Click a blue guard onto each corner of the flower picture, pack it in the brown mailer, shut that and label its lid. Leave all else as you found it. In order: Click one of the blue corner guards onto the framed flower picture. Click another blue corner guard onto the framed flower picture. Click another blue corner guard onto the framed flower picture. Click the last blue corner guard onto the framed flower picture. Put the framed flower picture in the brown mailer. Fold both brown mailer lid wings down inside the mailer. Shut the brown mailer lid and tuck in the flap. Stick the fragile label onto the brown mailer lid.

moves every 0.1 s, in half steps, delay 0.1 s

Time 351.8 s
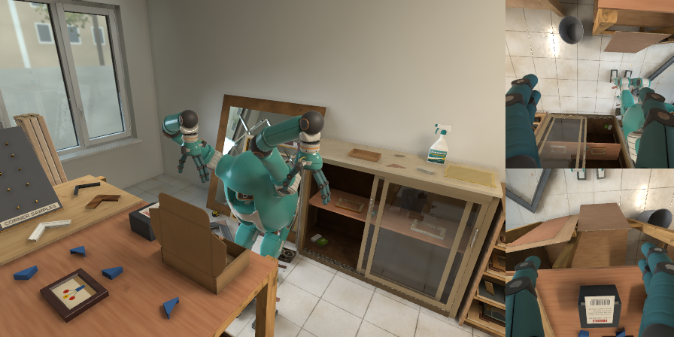C523 R439622530500600500582500443126t500425646i512574647m488574647e403590591 L545609463500600500418500558126t500575645i512426647m488426647e509586519

hold
R500494500e495506494 L500494500
R501482502498500501500e490512480 L501482502e501486502
R502466503e487508474 L502466503498500501500e504470505
R502452503498500501500e495496474 L502454503e508456507
R502442503e504480482 L504444505498500501500e513450507
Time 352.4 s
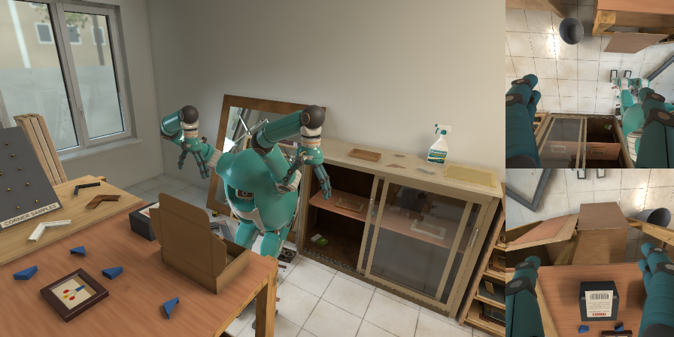C523 R439615530500600499582499443126t500425646i512574647m488574647e401591586 L545602463499600499418500558126t500575645i512426647m488426647e511580519

R501442502e511464494 L502442503e519446511
R501450502498500501500e511456504 L502448503e515450509
R501452502e511454507 L502452503e512452509
R501456502e512454509 L501456502498500501500e509456508
R501456502e513454510 L500456500e513456510
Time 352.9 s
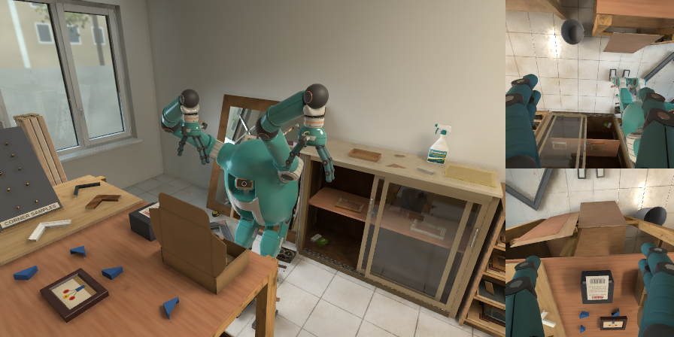C523 R439602531499600498582499443126t500425646i512574647m488574647e403582586 L546589464499600498418500558126t500575645i512426647m488426647e514569522

R501458502e516456510 L500458500e515458509
R501458502e518456514 L501458502e519458511
R499464498e520462512 L499466498e520462510
R496474495e521466511 L496474495502500499500e521470507
R494488492502500499500e521472514 L494488489503500498500e521476507
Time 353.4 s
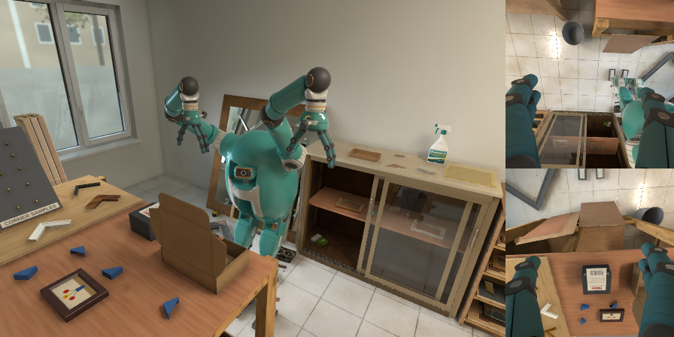C523 R439590531499600498582499443126t500425646i512574647m488574647e409568590 L546577464498600498418500558126t500575645i512426647m488426647e520556525

R493506491503500498500e514490504 L493506488503500498500e512490499
R494512492 L494510492
hold
hold
R504490505 L504492505
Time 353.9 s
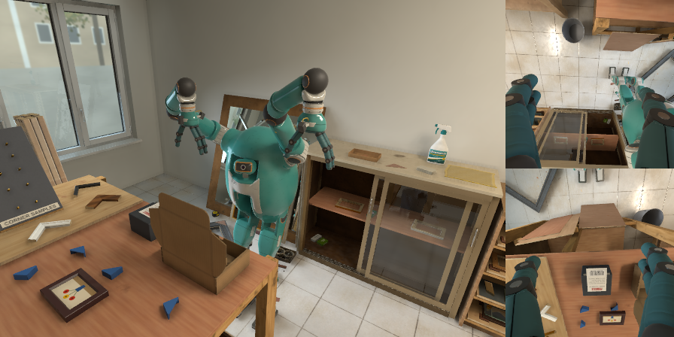C523 R438592529501600500582499443126t500425646i512574647m488574647e410568590 L545579462500600500418500558126t500575645i512426647m488426647e521556524

L504496505500500500500
hold
hold
hold
hold
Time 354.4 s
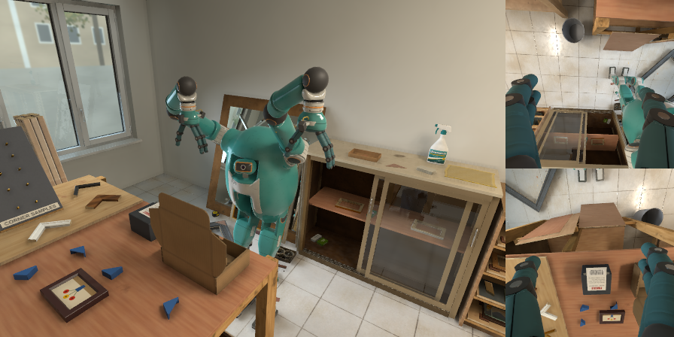C523 R438592529501600500582499443126t500425646i512574647m488574647e410568591 L545578462500600500418500558126t500575645i512426647m488426647e521555524

hold
hold
L502500499
L505500496498498501500
L508502494497494500500
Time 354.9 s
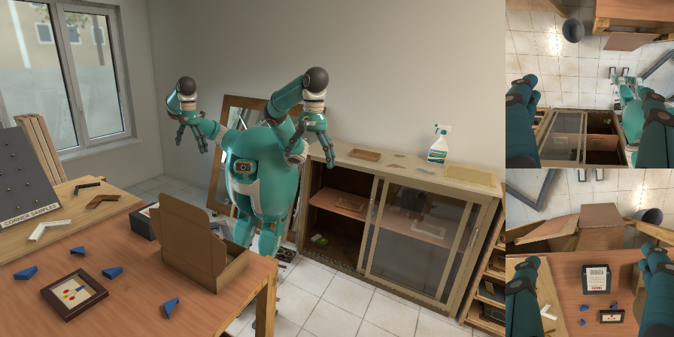C523 R438591529501600500582499443126t500425646i512574647m488574647e411568591 L545578462500600500418500558126t500575645i512426647m488426647e521555524

L512504493496492501500e498508491
L517506489494488499500e496514488
L522506486492486499500e495518484
L525506483490484500500e497516487
L529504482489482499500e498522481
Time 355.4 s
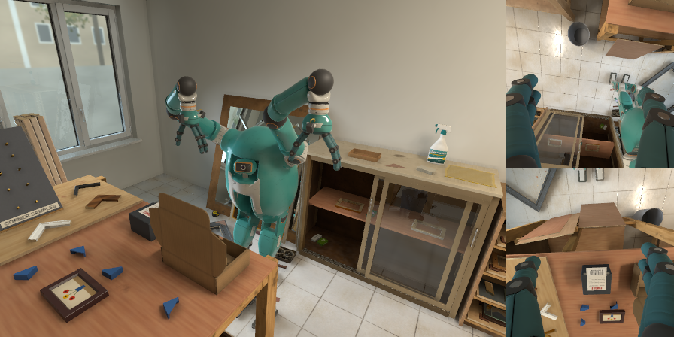C523 R438591529501600500582499443126t500425646i512574647m488574647e410568590 L549580459500600495413503549126t500575645i512426647m488426647e521558522

L532502480485480497500e495524481
L533502477482478496500e494526479
L534496476479478493500e493532478
L537492476477478493500e495536474
L539486475474478490500e496540472
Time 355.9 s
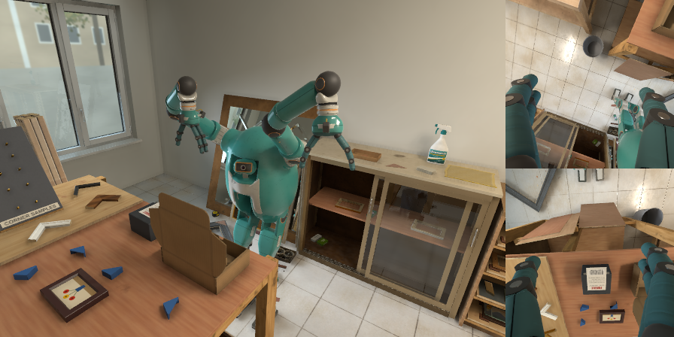C523 R438591529501600500582499443126t500425646i512574647m488574647e410568590 L560580452508597477405514528126t500575645i512426647m488426647e520567515

L536476474470480488500e496540475
L530470474466482483500e493544475
L523462474465484482500e493550475
L512454473463488478500e495554474
L500448474460492475500e496556475
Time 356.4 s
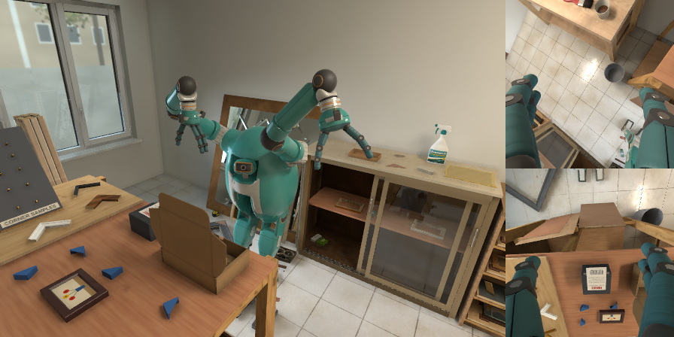C523 R438592529501600500582499443126t500425646i512574647m488574647e410568590 L568570445527583452406534505126t500575645i512426647m488426647e518579508

L486440476458496472500e497558477
L469438476458502469500e500562477
L453442476460508468500e506566475
L447440478461516467500e520560474
L448444480464522464500e538558470
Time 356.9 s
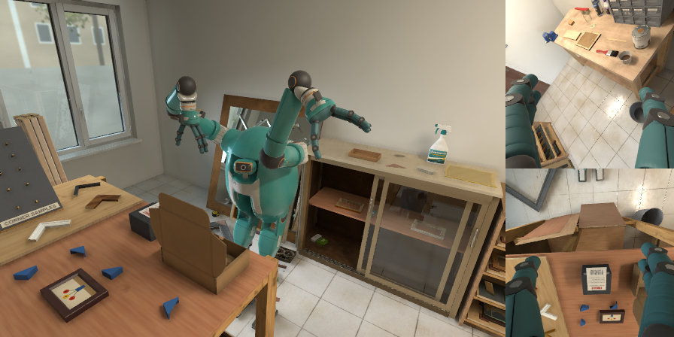C523 R438591529501600500582499443126t500425646i512574647m488574647e410568591 L559553438544549425419558490126t500575645i512426647m488426647e520595501

L452452484469528463500e552552469
L452462487476530463500e562544472
L444474490482532458500e567538475
L434492493490534455500e570536478
L424510494496536452500e570534483
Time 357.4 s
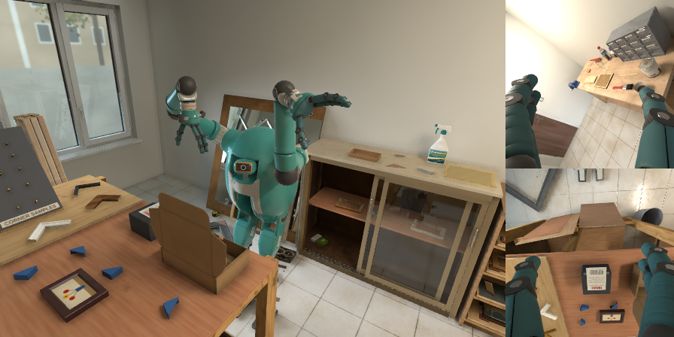C523 R439591530501600499582499443126t500425646i512574647m488574647e410568591 L545543434535518408441580494126t500575645i512426647m488426647e532605496

L418532493500536452500e570532488
L414552494506534449500e568528492
L415572495510534449500e566526497
L421594496516532449500e564524498
L432606500521530453500e562518502
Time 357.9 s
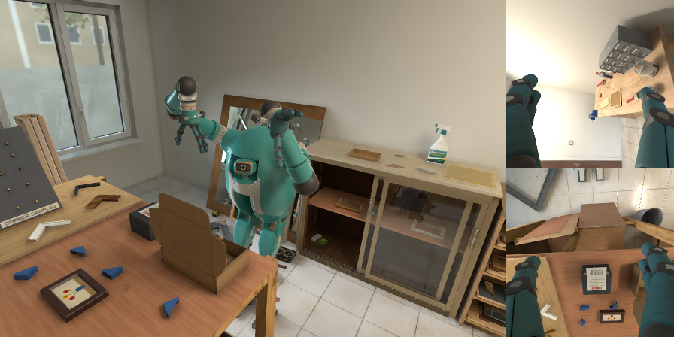C523 R439591530501600499582499443126t500425646i512574647m488574647e410568591 L520559433509513401489599512126t500575645i512426647m488426647e554615493

L444620503525528455500e558516503
L456624509527526456500e555512505
L466630512529524459500e549512507
L478624514530520464500e545508508
L489620519530518467500e542506508
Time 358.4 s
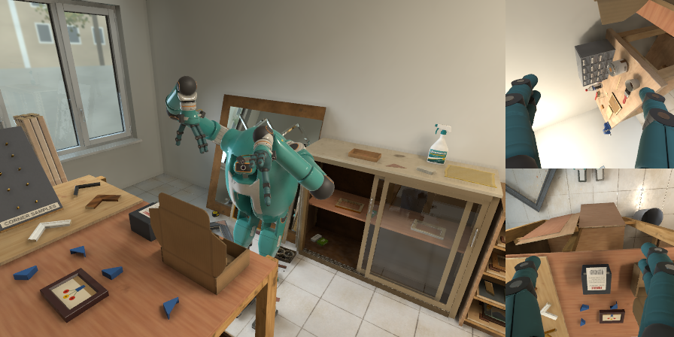C523 R439591530500600499582499443126t500425646i512574647m488574647e411567591 L508593435497536407532589533126t500575645i512426647m488426647e568618494

L498614520529516469500e537506509
L503600520526512475500e532504508
L507584522521510478500e526502507
L509574521521508481500e522504506
L508556517516506485500e517500505
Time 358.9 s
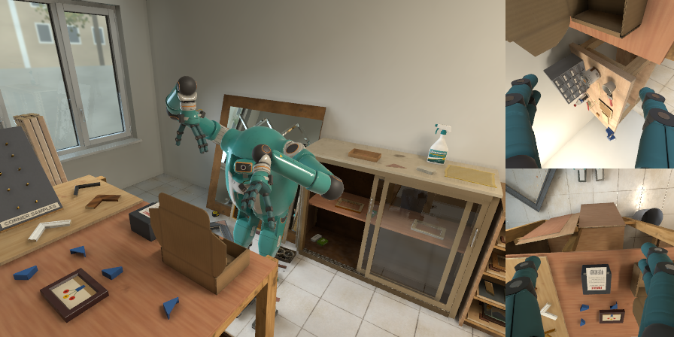C523 R439591530501600500582499443126t500425646i512574647m488574647e410568591 L508618440497555416555571545126t500575645i512426647m488426647e575620496

L509540511513504490500e512498503
L506526508508502494500e507500502
hold
hold
hold
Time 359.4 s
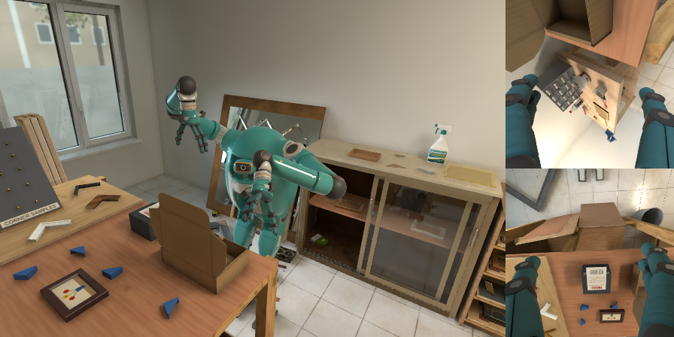C523 R439591530501600499582499443126t500425646i512574647m488574647e410567591 L509625443499561421560563549126t500575645i512426647m488426647e577619497

hold
L500500500
B501500503
B502501510
B503503519
B505504527
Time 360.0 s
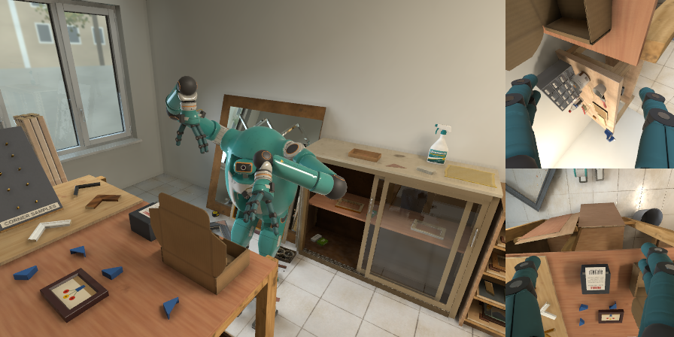C523 R439591529501600499583499444126t500425646i512574647m488574647e411568589 L511625443500561421560563549126t500575645i512426647m488426647e579620497

B507505536
B508506544
B509507552
B511508559
B512510565
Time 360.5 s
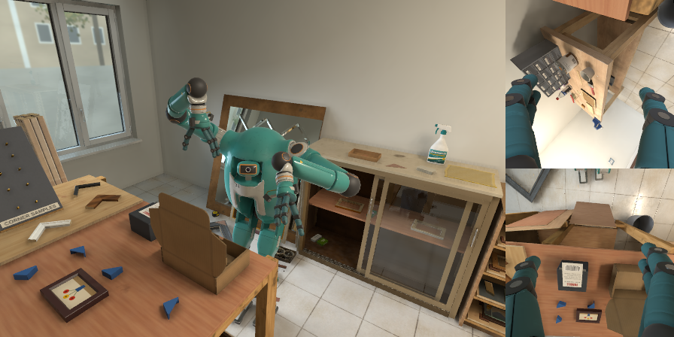C523 R453591515501600500590499456126t500425646i512574647m488574647e416568571 L536626440512561422552563557126t500575645i512426647m488426647e595620504

B513511570
B513511574
B514511578
B515511581
B515512582
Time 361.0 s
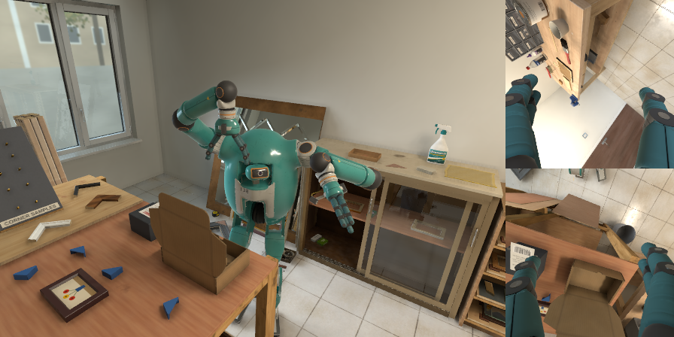C523 R482591495501600500598499481126t500425646i512574647m488574647e432568539 L583626445532561428535563569126t500575645i512426647m488426647e623620522

B515512582
B514512582
B514512581
R500498503500500500500 B514512579
B514511576
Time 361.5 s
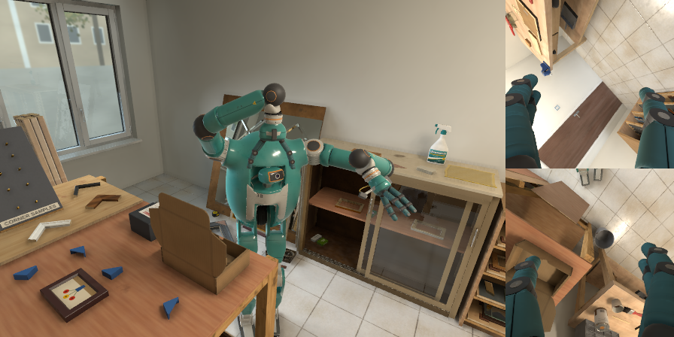C523 R525591482501600500599499515126t500425646i512574647m488574647e466567505 L637625468554561442510564577126t500575645i512426647m488426647e650620557

B513510571
B512509566
R498500501 B511508560
B509507553
B508507545
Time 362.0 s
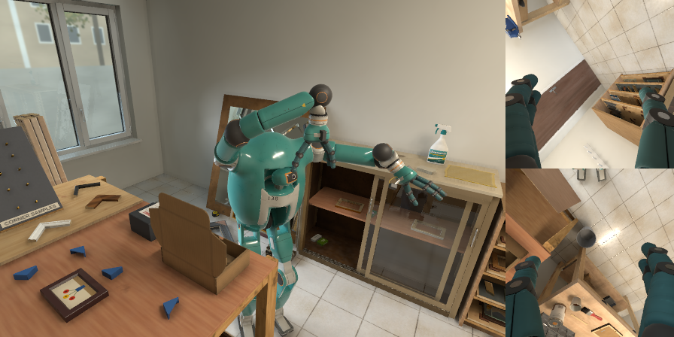C523 R556591482500600500593500537126t500425646i512574647m488574647e490567492 L668626494566561456492563577126t500575645i512426647m488426647e659620580

B507506538
B506504530
B504502521
B502501512
hold
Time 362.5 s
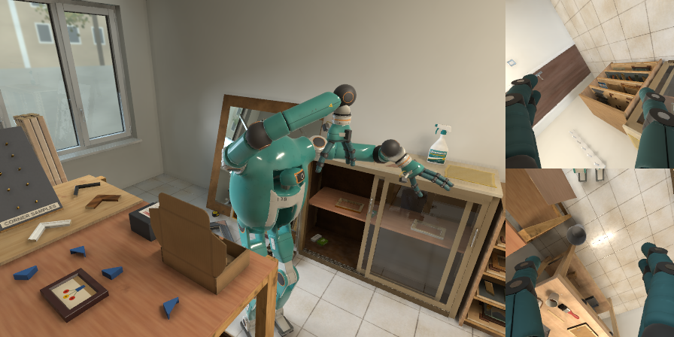C523 R574591485500600500587500550126t500425646i512574647m488574647e507568486 L683626512571561466482563575126t500575645i512426647m488426647e663620597

hold
hold
hold
R463524473498510501500t500502500i500498500m500498500e449492487
R424548448500522503500t500511500i500489500m500489500e401482481
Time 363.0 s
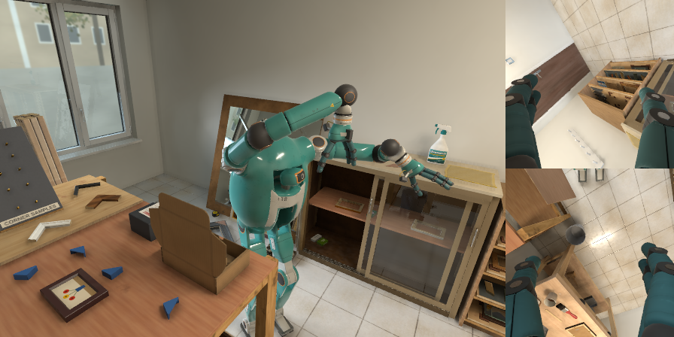C523 R574591485500600500587499550126t500425646i512574647m488574647e507568486 L683626512571561466482563575126t500575645i512426647m488426647e663620597

R397554441501528502500t500512500i500488500m500488500e381490479
R394548449501528502500t500511500i500489500m500489500e386506481
R391548458500526503500t500508499i500490499m500490499
R390540470498526504500t500506500i500489500m500489500
R385534476498526504500t500505500i500489500m500489500
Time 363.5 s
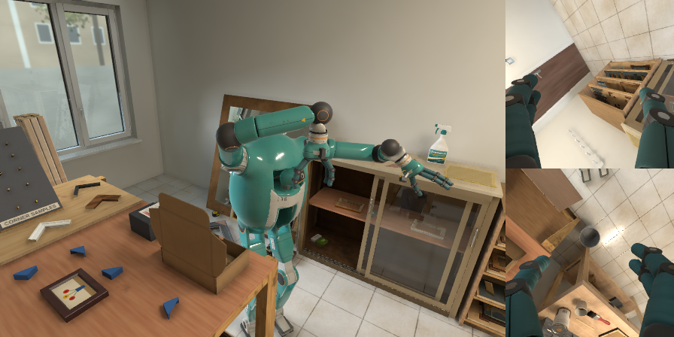C523 R546605471498600499596502527100t500440646i512558647m488558647e473569480 L683626512571561466481563575126t500575645i512426647m488426647e663620597

R380532483500526503500t500506500i500488500m500488500e390518512
R379528488500524503500t500507500i500489500m500489500
R380524493500524503500t500508500i500489500m500489500
R378522497498524504500t500508500i500488500m500488500
R379520501497524502500t500509500i500488500m500488500
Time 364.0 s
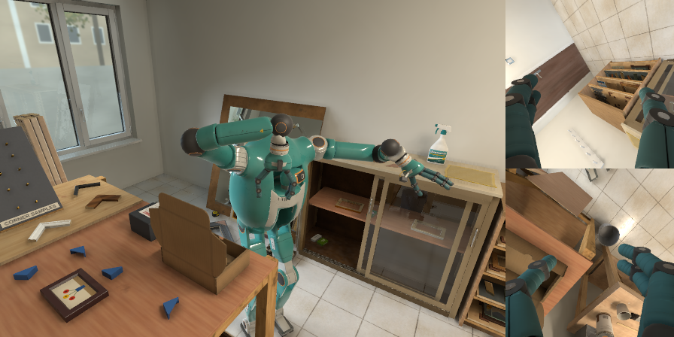C523 R517612467496600499600504506078t500448646i512543647m488543647e449574484 L683625512571561466482563575126t500575645i512426647m488426647e663620597

R378518504498524501500t500509500i500488500m500488500
R378518504500524503500t500509500i500495500m500495500
R378516504498524504500t500510500i500495500m500495500
R377514505498524504500t500512500i500497500m500497500
R378512507498524504500t500501500i500498500m500498500
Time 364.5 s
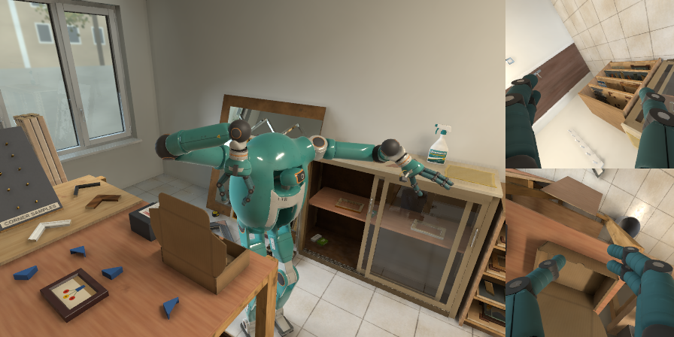C523 R484617468494600498598505483052t500461646i512530647m488530647e423584499 L683625512571561466482563575126t500575645i512426647m488426647e663620597

R378512507497524502500t500510498i500490498m500490498
R378514507497524502500t500504500i500499500m500499500
R378514504497526502500t500511497i500493498m500493498
R379514501498526504500t500502501i500503501m500503501e467508582
R376514498498528504500e478484586
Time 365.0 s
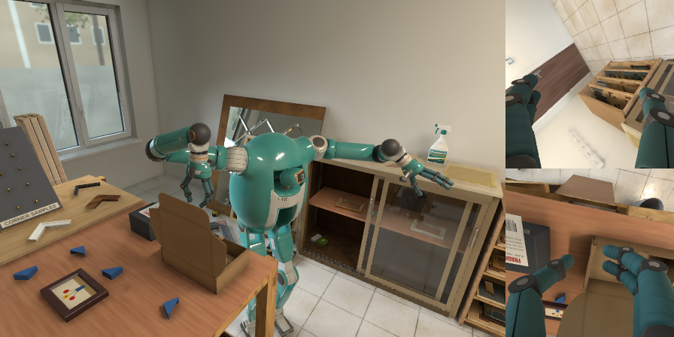C523 R448621469492600497591506458033t500473644i512524646m488524646e405593524 L683625513571561466482563575126t500575645i512426647m488426647e663620597

R377514492497528502500t500498501i500504501m500504501e490466581
R380514487495530504500e499466564
R382518476494532505500
R386524462492534503500
R396532445494538502500
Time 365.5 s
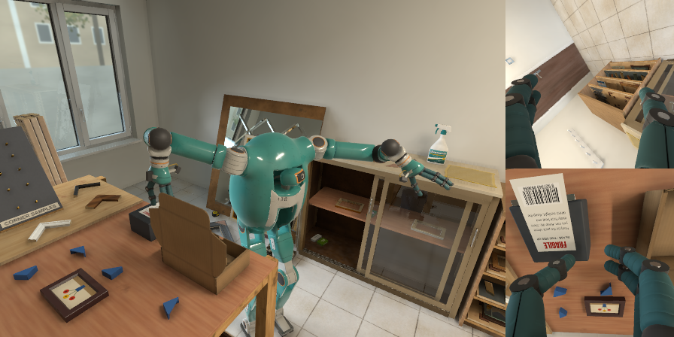C523 R418625466489599497577506437037t500472645i512527647m488527647e404588538 L683626513571561466481563575126t500575645i512426647m488426647e663620597

R410538428494538502500
R436544408494538505500
R460546394494536505500
R485548384492532503500
R506548381492528503500
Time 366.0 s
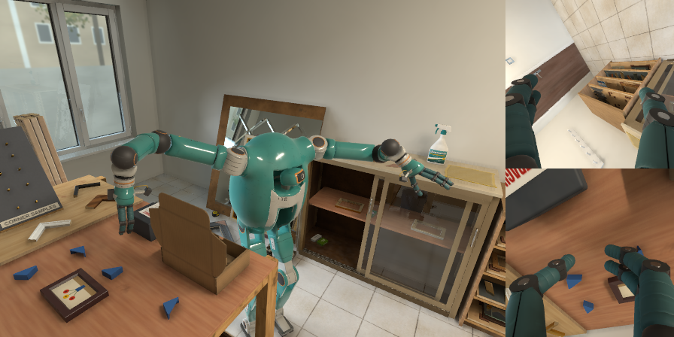C523 R396637443486599496549504413038t500472645i512527647m488527647e410588517 L683626513571561466481563575126t500575645i512426647m488426647e663620597

R520546380494524502500
R528542389494522502500
R523528429
hold
hold
